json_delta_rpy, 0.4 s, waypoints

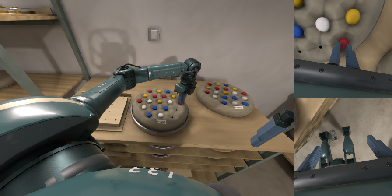R 319 -141 272, 1 0 -100, 0 -100 0, 110. L 564 144 97, 2 0 -100, 92 -39 2, 14. Base. Head 36 40. Camera 93 50 480, 62 46 -64, 59 -80 0

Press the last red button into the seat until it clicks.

{"right": {"position": {"x": 3.6, "y": 0.5, "z": -0.7}, "rotation": {"roll": 0.0, "pitch": 0.3, "yaw": 0.0}}, "left": {"position": {"x": -10.7, "y": 13.3, "z": 12.2}, "rotation": {"roll": 0.2, "pitch": 1.4, "yaw": 0.0}, "grip": 0.38}}
